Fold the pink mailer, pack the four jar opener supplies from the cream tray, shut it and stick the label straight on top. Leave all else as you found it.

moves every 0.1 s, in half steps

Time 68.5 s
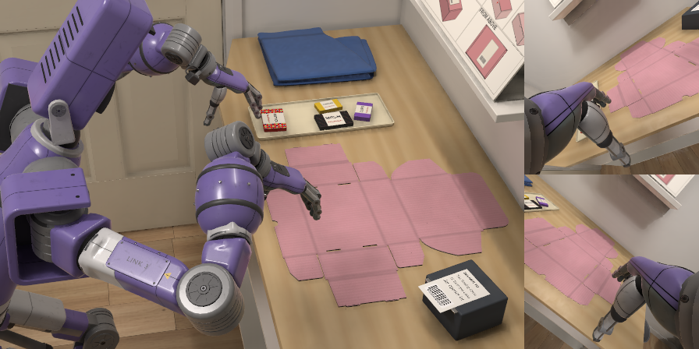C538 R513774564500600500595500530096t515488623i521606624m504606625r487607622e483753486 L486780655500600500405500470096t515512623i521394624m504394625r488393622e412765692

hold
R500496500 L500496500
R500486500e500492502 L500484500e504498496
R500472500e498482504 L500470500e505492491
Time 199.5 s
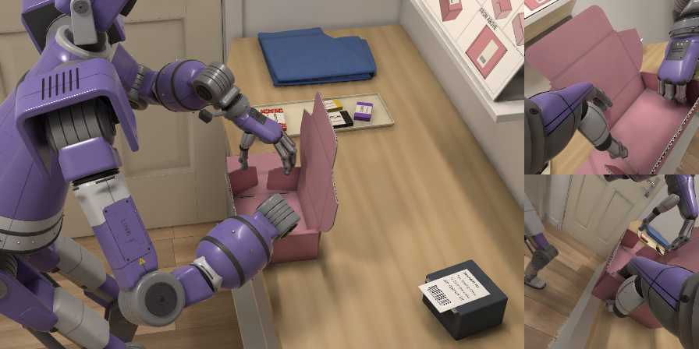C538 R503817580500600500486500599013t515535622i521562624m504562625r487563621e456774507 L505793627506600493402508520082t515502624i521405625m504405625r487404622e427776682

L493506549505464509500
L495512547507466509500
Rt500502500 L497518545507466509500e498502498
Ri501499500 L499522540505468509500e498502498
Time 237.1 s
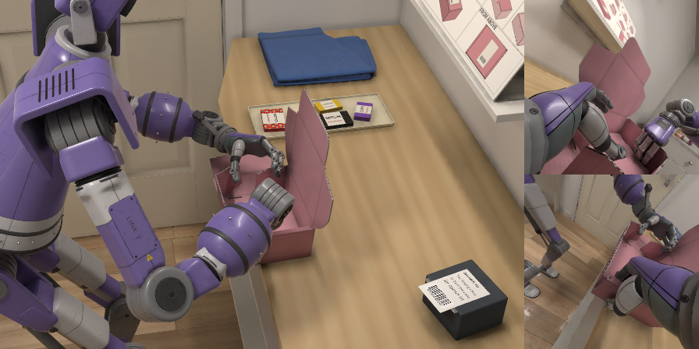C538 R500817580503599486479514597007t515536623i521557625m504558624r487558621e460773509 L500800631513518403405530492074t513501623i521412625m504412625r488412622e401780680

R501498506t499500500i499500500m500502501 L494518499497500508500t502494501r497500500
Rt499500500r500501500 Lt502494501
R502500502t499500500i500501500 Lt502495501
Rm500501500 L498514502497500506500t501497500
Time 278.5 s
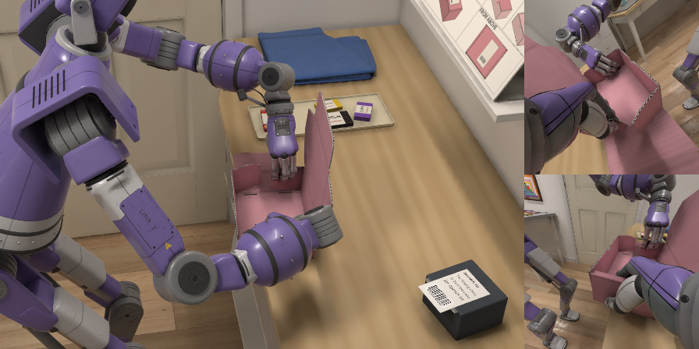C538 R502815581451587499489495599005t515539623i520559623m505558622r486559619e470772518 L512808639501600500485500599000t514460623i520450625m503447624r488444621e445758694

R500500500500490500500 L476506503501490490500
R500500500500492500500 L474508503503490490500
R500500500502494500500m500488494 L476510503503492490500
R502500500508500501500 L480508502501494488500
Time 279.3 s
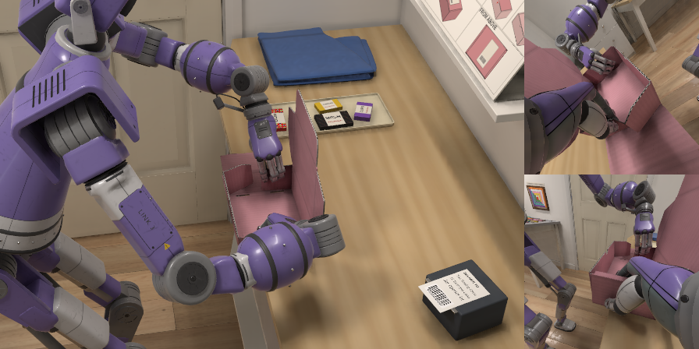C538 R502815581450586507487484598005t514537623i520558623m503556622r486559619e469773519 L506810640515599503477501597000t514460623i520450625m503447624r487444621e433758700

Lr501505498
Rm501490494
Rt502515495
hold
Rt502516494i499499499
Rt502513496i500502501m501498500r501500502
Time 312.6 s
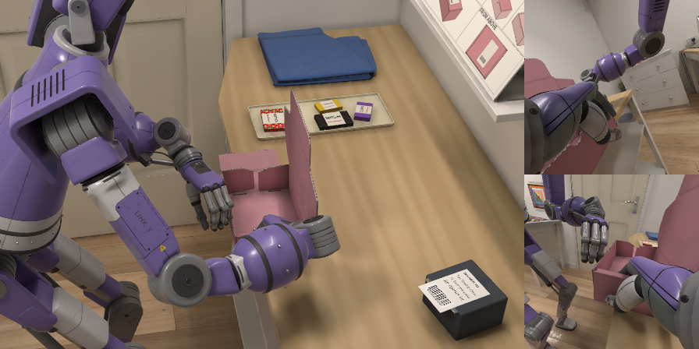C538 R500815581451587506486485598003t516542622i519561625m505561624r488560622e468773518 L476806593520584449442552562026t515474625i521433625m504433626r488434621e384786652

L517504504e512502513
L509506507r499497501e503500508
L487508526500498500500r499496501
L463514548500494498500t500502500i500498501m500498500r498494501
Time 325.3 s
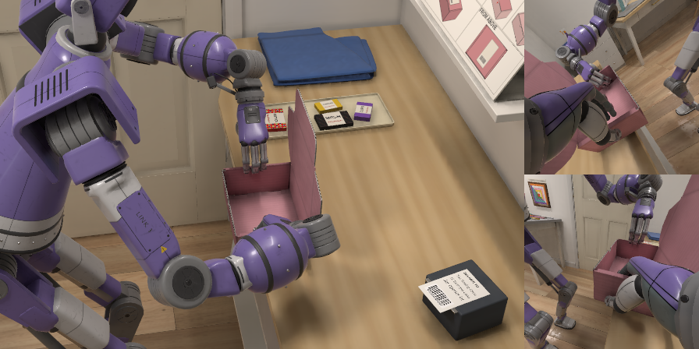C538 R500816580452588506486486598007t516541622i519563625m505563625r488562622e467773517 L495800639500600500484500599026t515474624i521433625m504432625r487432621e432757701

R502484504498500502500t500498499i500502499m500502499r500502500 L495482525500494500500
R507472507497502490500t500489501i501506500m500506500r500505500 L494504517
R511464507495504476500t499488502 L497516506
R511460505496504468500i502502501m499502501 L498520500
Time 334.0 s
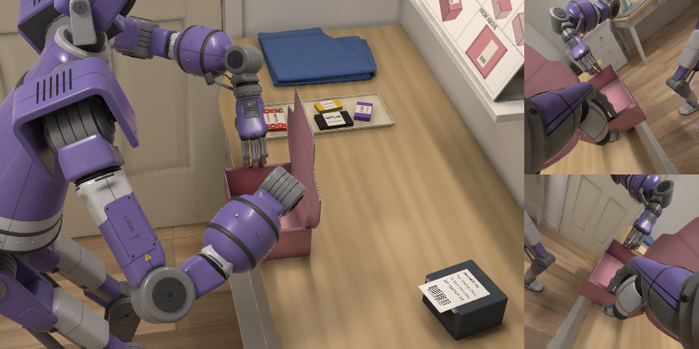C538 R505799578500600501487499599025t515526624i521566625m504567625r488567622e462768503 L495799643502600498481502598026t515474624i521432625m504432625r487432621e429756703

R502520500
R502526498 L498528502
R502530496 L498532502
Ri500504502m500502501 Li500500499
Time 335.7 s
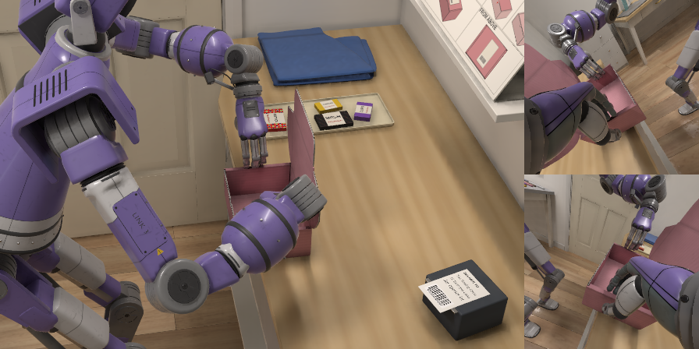C538 R503804582474596503485493599024t515527624i521566625m504567626r488567622e467770511 L495799643502600499481502598027t515474624i521432625m504431626r487432621e429756703

R492548497506500536500
R491550495506498534500
R491550493505496530500 Li500500501m499486505
R495538494502498520500
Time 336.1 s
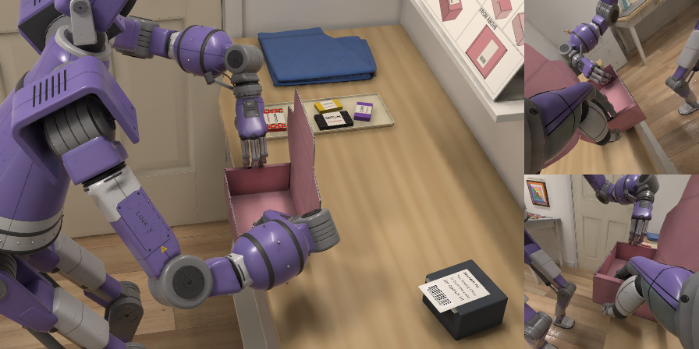C538 R500814581452587506486486598024t515527624i521566625m504567626r488567622e468773516 L495799643502600499481502598026t515474624i521433625m504431626r487432621e429756703

R500524498499500510500
R500516500497500506500 Li500499500
R498518498495500509500 Lm499487504
R498524498493500513500
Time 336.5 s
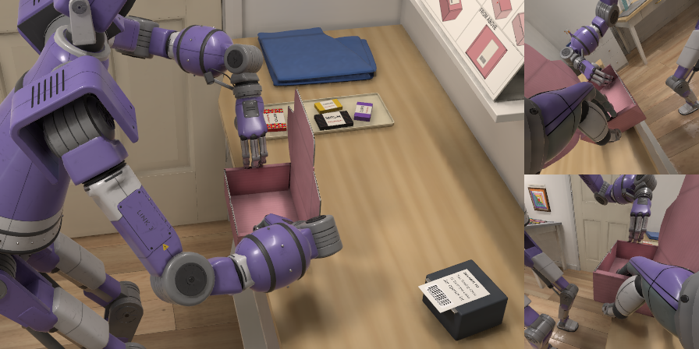C538 R500815581449586506487486598024t515527624i521566625m504567626r488567622e469773518 L495799643502600499481502598027t515474624i521433626m504431626r487432621e429756703

R496530498494500515500
R496534496492500515500
R494536497490500517500 Lm500488504
hold
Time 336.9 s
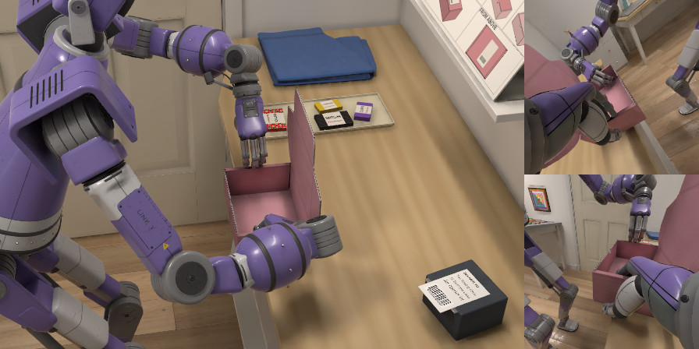C538 R500816581449586506486486598024t515527624i521566625m504567626r488567622e469773519 L495799643502600499481502598027t515474624i521433626m503431626r487432621e429756703

hold
R493534495 Lm500489504
hold
R493534495490500521500
Lm501490503
L500518502
R496528496492500517500 L500508500
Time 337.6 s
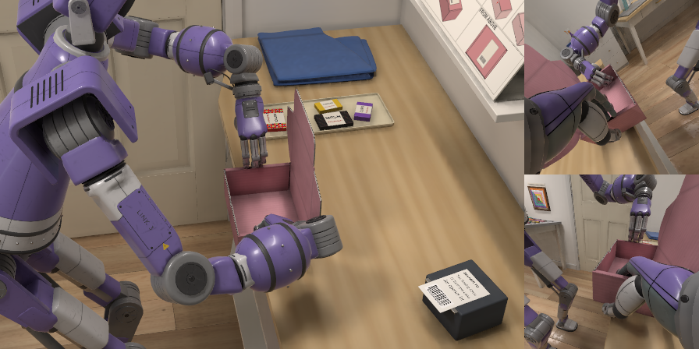C538 R500816581449586506486485598024t515527624i521566625m504567626r488567622e469773519 L495799643502600499481502598027t515474624i521433625m504431626r487432621e429756703

R498522498494500515500 L500496498503500506500
R500514498495500511500 L503488492503500506500m500492503
R498506498497500508500 L508488485501502508500t500499501i500501500m500503500r500501500
R498500498499500506500 L510506481494504517500t500496499i500503499m500510496
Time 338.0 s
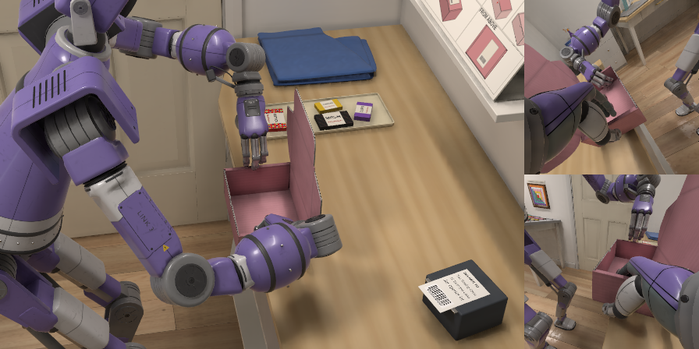C538 R501816581451587506486485598024t515527624i521566625m504567626r488567622e469773518 L495797641498600500481500598030t515473624i521433626m504424629r487433621e432756702

R500494500498500504500 L508524481489504525500t500499500i500501500m500510497
L501536488485502530500
L493540495486500532500
L490544499485498530500
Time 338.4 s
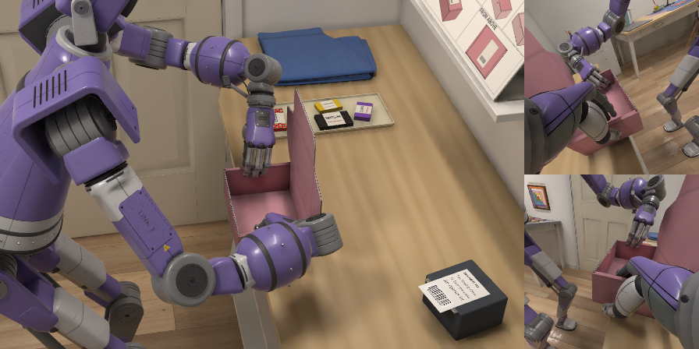C538 R501815581450587506486486598024t515527624i521566625m504567626r488567622e469773518 L494803638477597490482506598024t515472624i521434625m504433626r487433621e437760697

L490548501483500530500
L488550501483502530500
L486548502485502530500
L490538501492502519500
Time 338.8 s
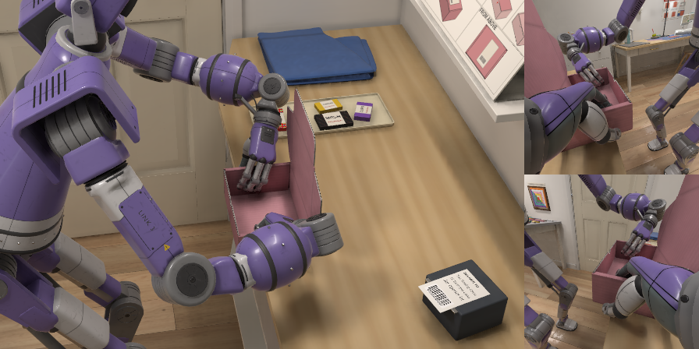C538 R501815581450586505486486598024t515527624i521566625m504567626r488567622e469773518 L491813638456587479480514597024t515472624i521434626m504433626r487433621e441764690

L496524500497500508500
L498518500501500506500
L496520500501500510500
L494526503502500514500
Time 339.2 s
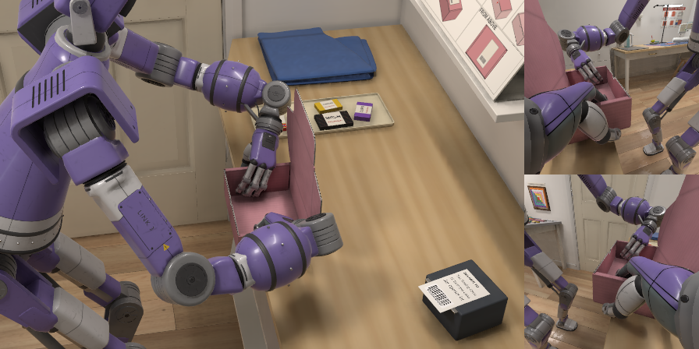C538 R500815581450586505486486598024t515527624i521566625m504567626r488567622e469773518 L491815638453585477480515597024t515472624i521434626m504433626r487433621e443765688

L492530503502500516500
L492534503504500518500
L492536503504500520500
hold
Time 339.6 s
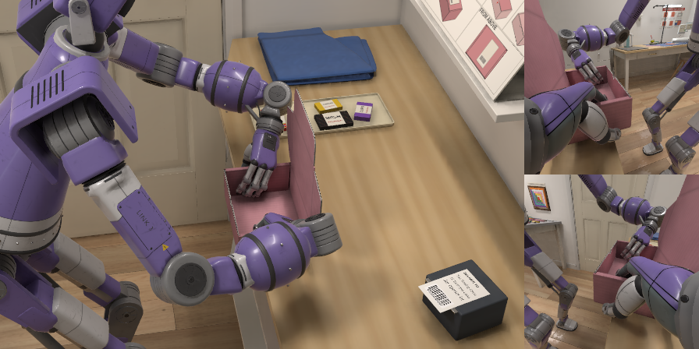C538 R500815581450586506486486598024t515527624i521566625m504567626r488567622e469773518 L491816638453585478481515597024t515472624i521434626m504433626r487433621e443765688

hold
hold
hold
Lr500498502
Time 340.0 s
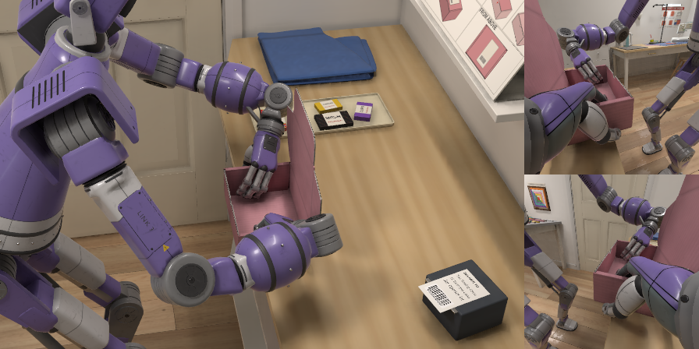C538 R500815581450586506486486598024t515527624i521566625m504567626r488567622e469773518 L491816637452585478481514597024t515472624i521434626m504433626r488435620e444765687

R502500502
R504498502500500498500 L489528507
R507492505499504488500 L491518507501496512500r499497502
R511484511497506474500 L493508507502494504500
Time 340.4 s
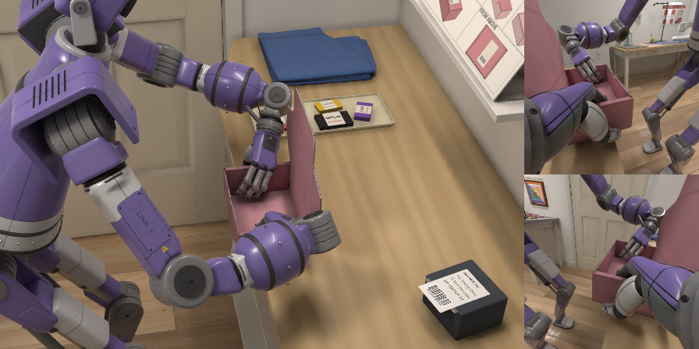C538 R501814582455589506487487598024t515527624i521566625m504567626r488567622e468773517 L491816637453586479481513597024t515472624i521434626m504433626r488434621e443765688

R517480512496504466500 L494498505504492498500
R525480509496500464500 L498488504503494492500r499498502
R527482507496498464500 L506480501506496483500
R529484507496498462500 L514478502509498477500r500501499
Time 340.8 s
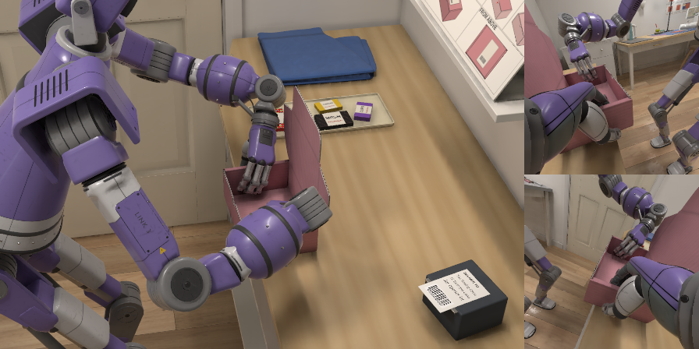C538 R508810584480598503485494599024t515527624i521566625m504567626r488567622e467772514 L492813638464591481479511597024t515472624i521434626m504433626r487431623e439765692

R529486509494498464500 L522480501511500475500
R525486509494498466500 L526482501513500472500
R515490504498498478500 L526484501515502470500e498484514
L527486503515502470500
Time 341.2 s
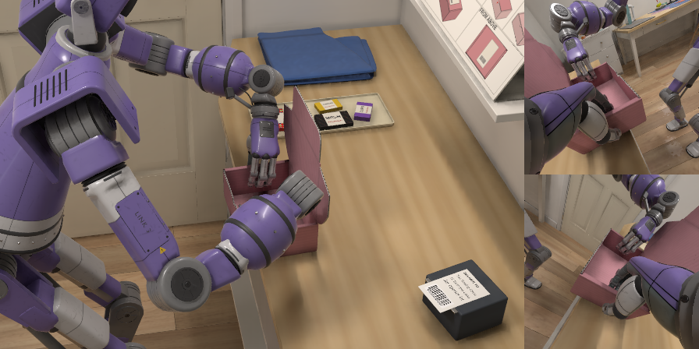C538 R513807585500600500483500599024t515527624i521566625m504567626r488567622e467771512 L498810639484598492481505598024t515472624i521434626m504433626r487433622e437762695

R502502500 L528486503515502470500
L524488501515502472500
L516492500510502481500
hold
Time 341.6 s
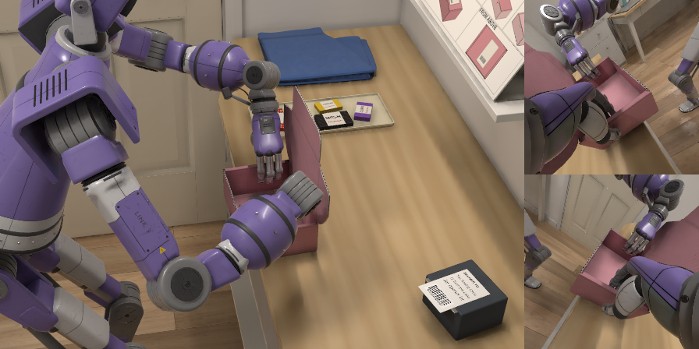C538 R513807585500600500483500599024t515527624i521566625m504567626r488567622e467770512 L503808640500600500483500599024t515472624i521434626m504433626r487433622e437760697

L500500500
Rt500502500i500498500m500497500r500497500 Lt500498500i500503500m500504499r500503500
Rt500504500i500496500m500494500r500495500 Lt500496500i500505500m500506499r500505500
Rt500504500i500495500r500495500 Lt500496500i500506500r500505500
Rt500504500i500495500m500494499r500494500 Lt500496500i500506500m500504500r500505500
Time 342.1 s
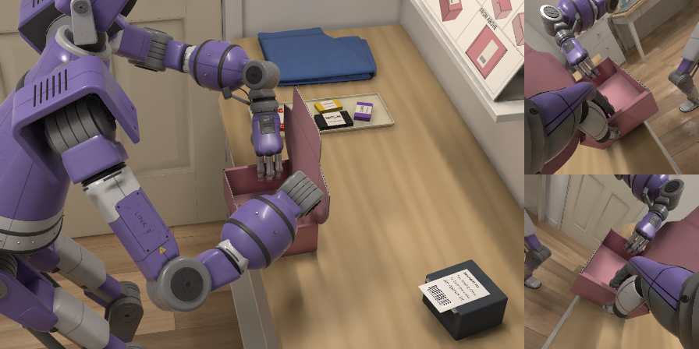C538 R513807585500600500483500599017t515530624i521562625m504562626r488563622e467771512 L503808640500600500483500599016t515469624i521438626m504439625r487437622e437760697

Rt500504500i500495500m500494499r500495500 Lt500496500i500506500m500504500r500505500
Rt500504500i500495500m500495500r500494500 Lt500496500i500506500m500504500r500505500
Rt500504500i500495500m500498500r500494500 Lt500496500m500504500r501506500
Rt500499500i500495500m500501500r500499499 Lt500501500i500501499m500504500r501506500
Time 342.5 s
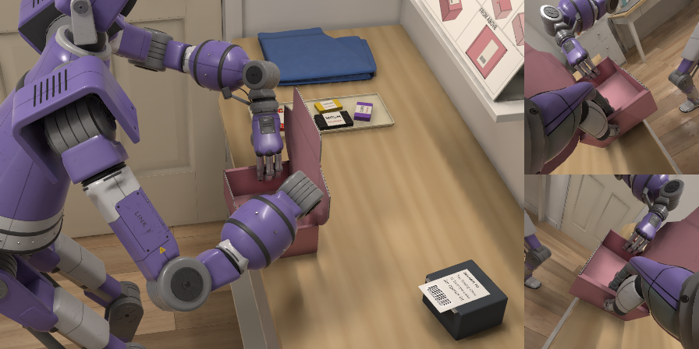C538 R513807585500600500483500599008t515534625i521557626m504557626r488558623e467771512 L503808640500600500483500599008t515466625i521443626m504443625r487444622e437760697

Ri500494500r500500499 Lm500505500r500506500
Rt501508498i500497499m500497499r500497499 Lt500492498i499507498m500501499r500501499
Rt501516495i499492496m500494498r500497499 Lt501483495i499511497m500502498r500503499
Rt502521492i499489494m500493497r500496498 Lt502478492i499514495m500503497r501503498
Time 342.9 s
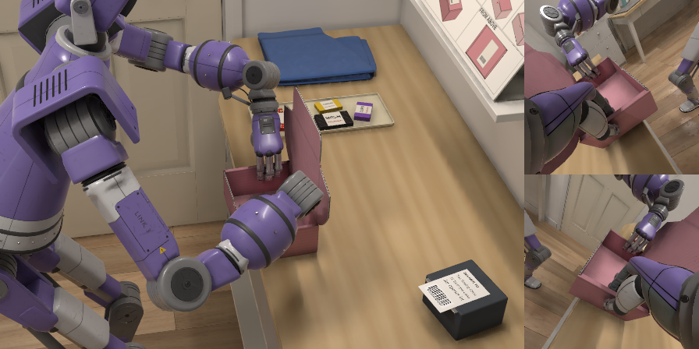C538 R513807585500600500483500599006t515535624i521555626m504557625r487558622e467771512 L503808640500600500483500599006t515465624i521444626m504444625r487446622e437760697

Rt502520493r501495498 Lm500504498
Rr501496498 Li499514495m500505498
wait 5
R498500500
hold
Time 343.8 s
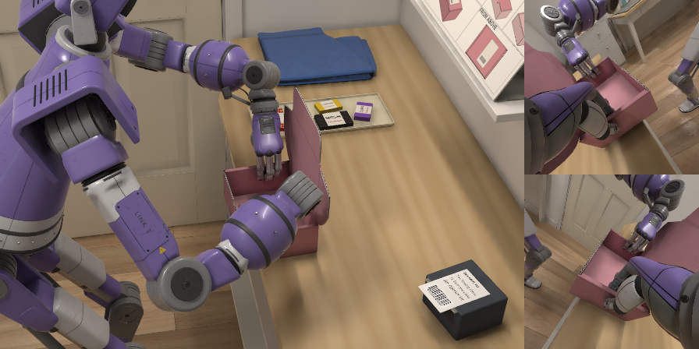C538 R513808585500600500483500598005t515536624i521555625m504556625r488557621e467771512 L503808640500600500483500599004t515464624i521445626m504445625r488446622e437760697

hold
hold
R502486500 L502488502
R508472501 L506474501
R527460503500500500500 L523462503500498500500
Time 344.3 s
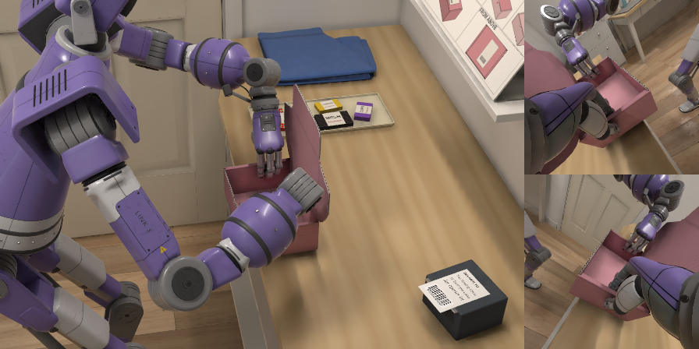C538 R513805585500600500483500598005t515536624i521555625m504556625r488558622e468770512 L504805640500600500483500599004t515464624i521445626m504445625r488446622e438759697

R543458505500498500500 L539458506
R555466508 L551466508500496500500
R555480508500498500500 L549480508
R535490506 L531490505
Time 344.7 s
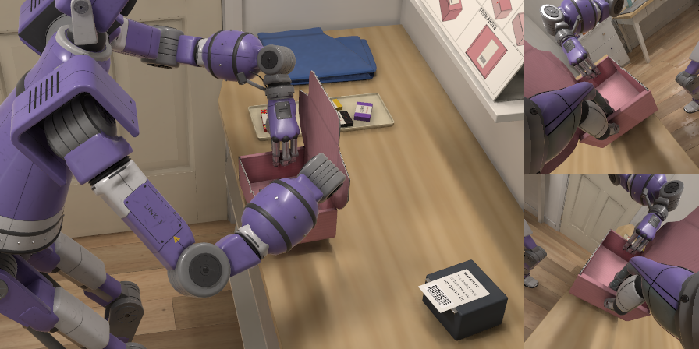C538 R524798586500600500481500598005t515536624i521555625m504556625r488558622e477766518 L513798641500600500481500598004t515464624i521445626m504445625r488446622e445757694

L510496503
hold
hold
hold
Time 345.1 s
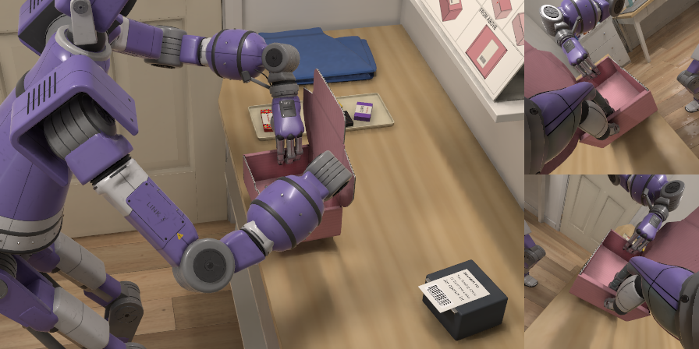C538 R525797587500600500481500598005t515536624i521555625m504556625r488558621e478765519 L515798642500600500481500598004t515464624i521445626m504445625r488446622e446757694

hold
Ri500490496m500493497r500497499 L498500500
hold
L498500502
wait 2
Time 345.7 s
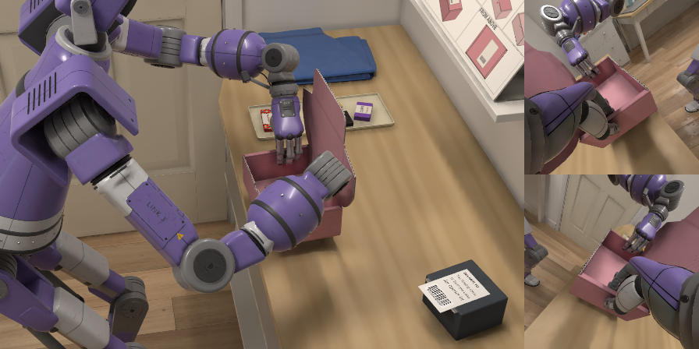C538 R525797587500600500481500598005t515536624i522555625m504557625r488558622e478765519 L514798642500600500481500598004t515464624i521445626m504445625r488446622e446757694

hold
B503502500
L500500500 B511508499
B522516498
B532524498
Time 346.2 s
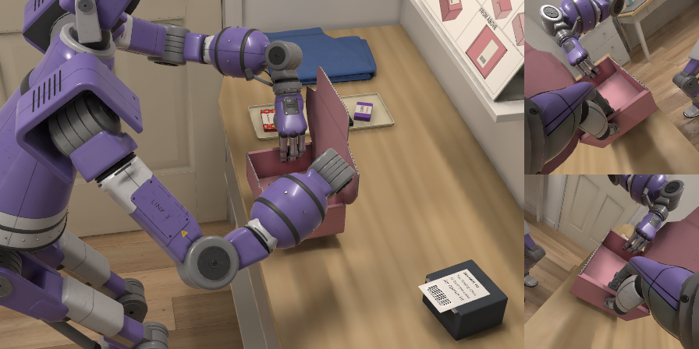C538 R528797590501600500481500598005t515536624i522555625m504557625r488558622e481765522 L518797645500600500481500598004t515464624i521445626m504445625r488446622e450757698

B540529498
B541530497
B538528497
B530522498
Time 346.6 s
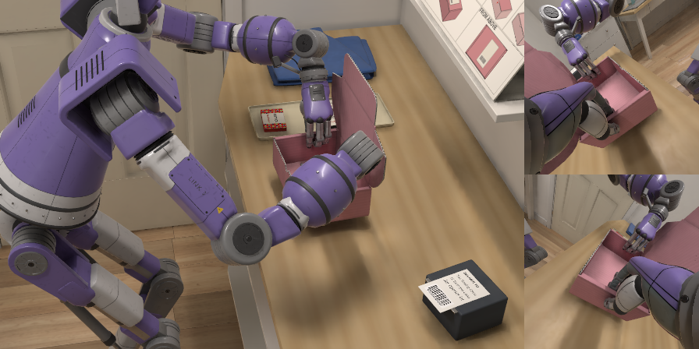C538 R543798605500600500482500598005t515536624i522555625m504557625r488558622e495765537 L533798660500600500482500598004t515464624i521445626m504445625r488446622e465757713

B521516499
B509507499
hold
hold
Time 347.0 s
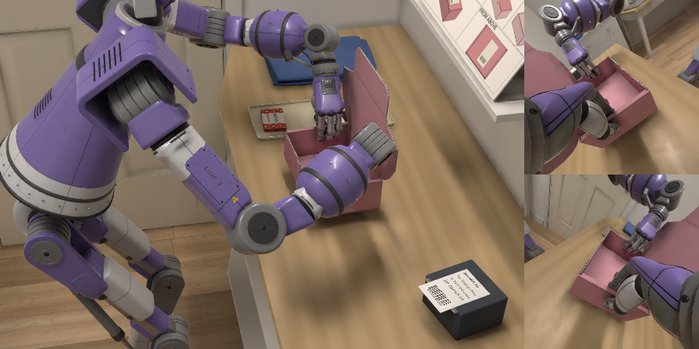C538 R548798610500600500482500598005t515536624i522555625m504557625r488558622e500765542 L538798665500600500483500598004t515464624i521445626m504445625r488446622e470757718

hold
Lt501481493
hold
hold
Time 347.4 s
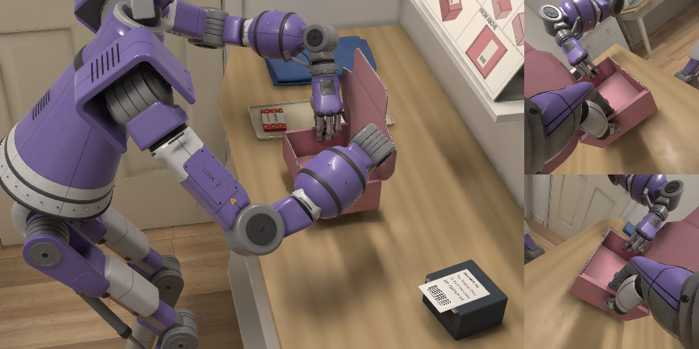C538 R547798609500600500482500598005t515536624i522555625m504557625r488558622e500765542 L538798664500600500483500598005t515464624i521445626m504445625r488446622e470757718

Ri498491497m501492496r500496498
hold
hold
R501520494 L502518496
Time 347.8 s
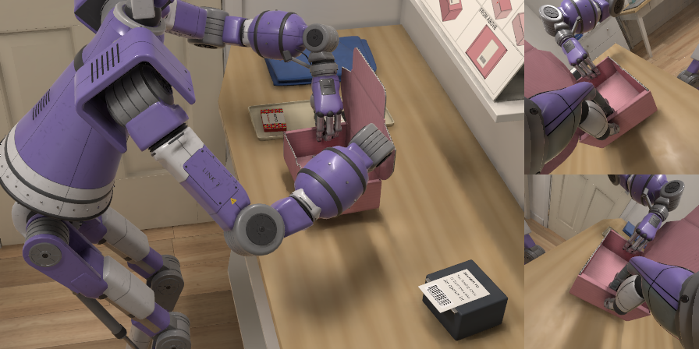C538 R548798609500600500482500598005t515536624i520555626m504556625r487558621e500765542 L538798664500600500482500598005t515464624i521445626m504445625r488446622e470757718

R501538490500502500500 L503536492
R501542492 L503542494
R502534496 L502534498
R500526500 L498526500
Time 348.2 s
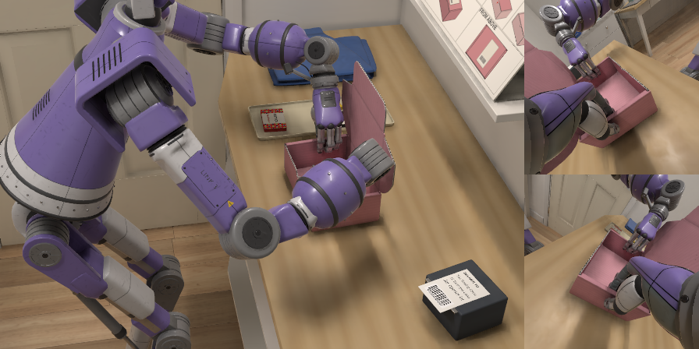C538 R548806608500600500482500598005t515536624i520555626m504556625r487558621e497767542 L538806663500600500483500598005t515464624i521445626m504445625r488446622e470759715

R500516500t501514495i500493497m500494497r501497499 L498516500t501485495i500510496m500503498r500502499
Rt500505498i500498499m500498499r500499500 L500508500t500495499i500504499m500501500r500501500
Rt500499500i500501500m500501500r500501500 Lt500501500i500499500m500499500r500499500
R500500500t500499500i500501500m500501500r500501500 Lt500501500i499499500m500499500r500499500
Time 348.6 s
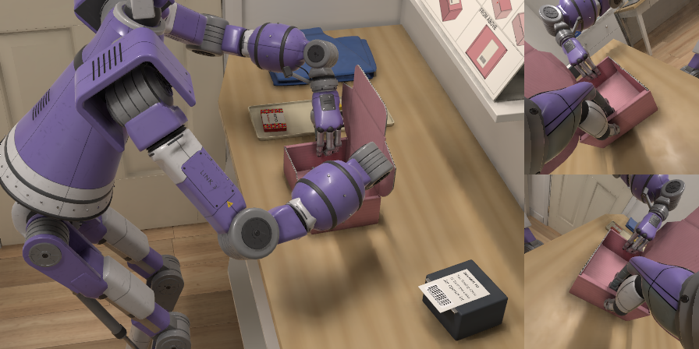C538 R548807608500600500483500598008t515535624i520557626m504558625r487559622e497768542 L538807663500600500482500598008t515466625i521443626m504444625r488445622e470760715

Rt500498500i500502500m500502500r500502500 Lt500501500i499498500m500498500r500498500
Rt500498500i500502500m500502500r500502500 Lt500502500i500498500m500497500r500497500
Rt500495500i500507500m500506500r500505500 Lt500505499i500493499m500494500r500493500
Rt500495500i500508500m500506500r500505500 Lt500507500i500491499m500493500r500491500
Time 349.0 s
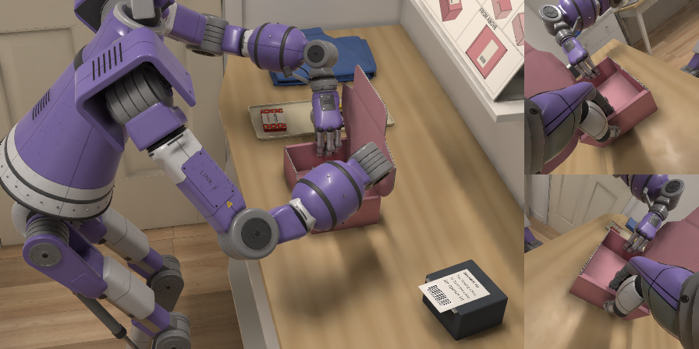C538 R548808608500600500483500599014t514532624i520560626m504561625r487562622e497768542 L538808663500600500482500598013t515468624i521440626m504440625r488441622e469760715

Ri500506500 Lt500504500i500494499
Ri500502500 Lt500501500m500497500
R500496500t501499500i500501500m500501500r500502500 L500494500t500501500i500499500m500498500r500498500
R496472498m500501500 L496468498
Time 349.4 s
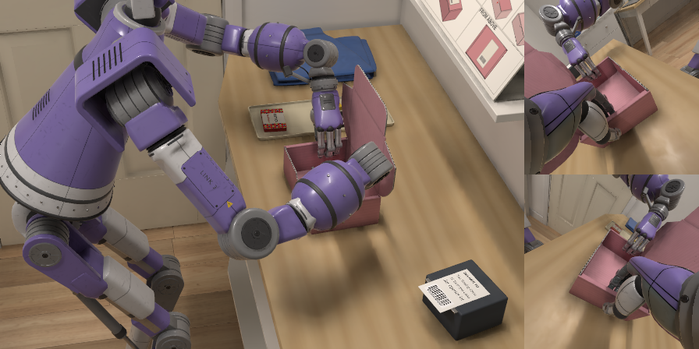C538 R548807608500600500483500599022t515528624i521566626m504565625r487566622e497768542 L538807663500600500482500598023t515472624i521434625m504435625r488434622e469760715

R492448497 L490442501
R487440489502504500500 L485438512500494500500
R486452479502510502500t500502500i500496500m500497500r500497500 L485450526500484500500t500502500i500497500m500497500r500497500
R484466462506520501500i500498500m500499500r500496500 L483464544500474500500t500508500i500492500m500491500r500491500
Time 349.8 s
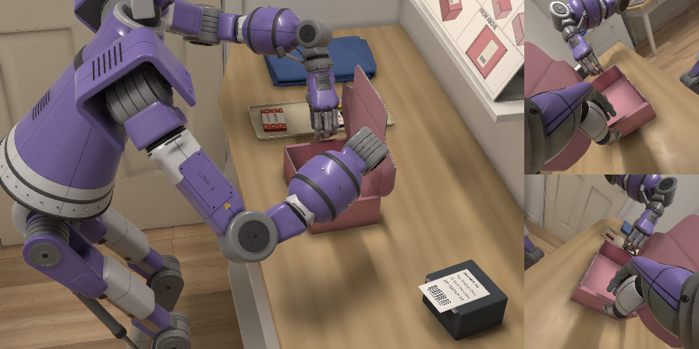C538 R545795605500600502488498599021t515529624i521564626m504565625r487565622e497766538 L535794667501600500474500597027t515474624i521432625m504432625r487432622e467756720

R484480445510528499500t500508498i500494498m500497499 L480476557500466500500t500513500i500487500m500486500r500489500
R483486438510530499500t499500500i500498500m500499500 L479480563500462500500t500517500i500484500m500484500r500487500
R481486436510532499500t500505499i500496499m500498499 L479480565500462500500t500518500i500483500m500483500r500485500
R481486438512532499500t501510497i500493498m500497499 L479482563498464502500t500514500i500487500m500487500r500485500
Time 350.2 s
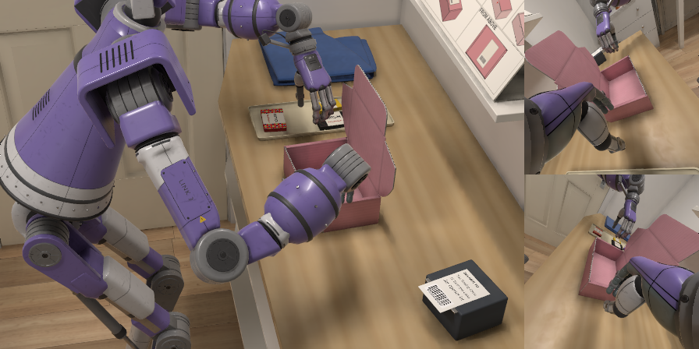C538 R541792592503600509511491599012t515534623i521560625m504563625r487563622e484765524 L531790680500600500449500586068t515494625i521411626m504411625r487414622e455752729

R483486438512532501500t500498501i500501500m500501500 L479482565498462502500
R483488436510532501500t500501500i500499500m500499500 L479482565500460500500r500495499
R483488440510530499500t499494502i500505501m500500501 L479482565500462500500
R488492463506518499500t500502500i500499500 L481480565500462500500
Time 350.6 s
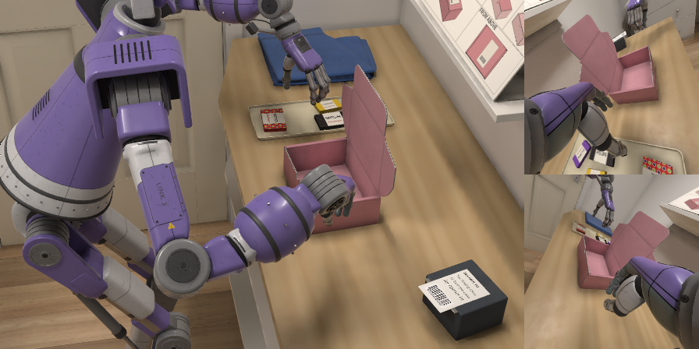C538 R538789579506598516533483593012t515534623i521560625m504562625r487563622e469761512 L526786694500600499427500568078t515500624i521407626m504407625r487406621e442744736

R497498488t500497501i500503501 L482482558500466500500e453444526
L488490540502478500500
R500502500t500497501
hold
